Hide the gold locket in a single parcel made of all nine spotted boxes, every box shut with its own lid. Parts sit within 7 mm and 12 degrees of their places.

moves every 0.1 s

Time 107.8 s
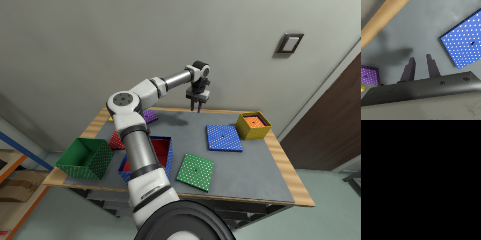C544 R520615391501600500588499453028e459561325

R445511511500512500500
R445511510500512500500
R445511510500512500500
R446511510500512500500
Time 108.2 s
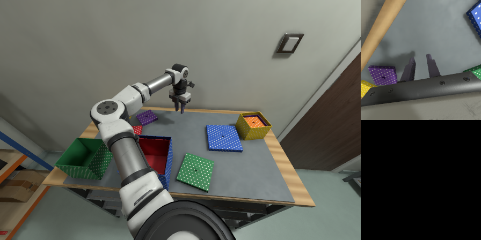C544 R497619396501600500578499438028e449564319

R446512510500512500500
R445512510500512500500
R445511510500512500500
R446511510500512500500
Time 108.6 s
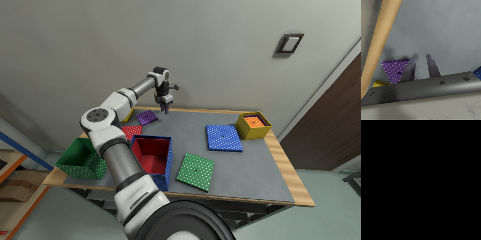C544 R475624400501600500567500426028e443568315

R446511510500511501500
R448511510500507501500
R452510509500503500500
R462508507
